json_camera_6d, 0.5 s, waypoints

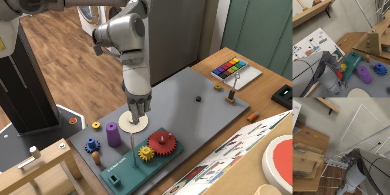R -481 68 462, 3 70 71, 27 68 -68, 104, tips 9 -10 133, 25 112 135, 7 113 135, -11 113 131. L -38 47 698, -4 73 68, -30 -66 69, 20, tips 14 -25 134, 16 -76 135, 7 -47 75, -11 -43 68. Camera 651, -3 -70 -71
{"right": {"position": [-0.481, 0.068, 0.462], "rotation": [0.962, -0.212, 0.170, 0.270, 0.679, -0.683], "gripper": 0.104, "thumb": [0.009, -0.010, 0.133], "index": [0.025, 0.112, 0.135], "middle": [0.007, 0.113, 0.135], "ring": [-0.011, 0.113, 0.131]}, "left": {"position": [-0.038, 0.047, 0.698], "rotation": [-0.953, 0.179, -0.244, -0.301, -0.655, 0.693], "gripper": 0.020, "thumb": [0.014, -0.025, 0.134], "index": [0.016, -0.076, 0.135], "middle": [0.007, -0.047, 0.075], "ring": [-0.011, -0.043, 0.068]}}

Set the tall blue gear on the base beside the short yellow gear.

{"right": {"position": [-0.481, 0.069, 0.461], "rotation": [0.962, -0.211, 0.171, 0.270, 0.678, -0.684], "gripper": 0.104, "thumb": [0.009, -0.010, 0.133], "index": [0.025, 0.112, 0.135], "middle": [0.007, 0.113, 0.135], "ring": [-0.011, 0.113, 0.131]}, "left": {"position": [-0.136, 0.053, 0.695], "rotation": [-0.974, -0.169, -0.153, 0.012, -0.709, 0.705], "gripper": 0.019, "thumb": [0.015, -0.026, 0.134], "index": [0.016, -0.075, 0.135], "middle": [0.007, -0.047, 0.079], "ring": [-0.011, -0.044, 0.071]}}
